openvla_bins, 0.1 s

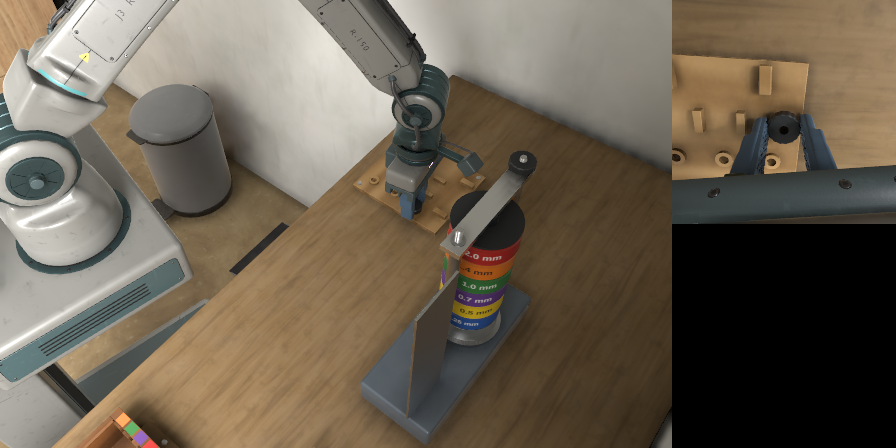R 125 -33 1025, 5 61 79, -52 69 -50, 29. Base. Camera 822, -5 -61 -79

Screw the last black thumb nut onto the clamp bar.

128 126 125 128 128 128 42 128 128 128
